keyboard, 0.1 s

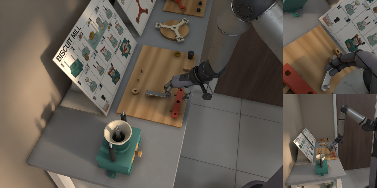R 125 822 627, -4 100 1, -96 -4 27, 46, tips 13 10 104, 20 68 106, 6 68 105, -9 34 55. Base. Camera 893, 0 79 61, 100 1 0

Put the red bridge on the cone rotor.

> x1
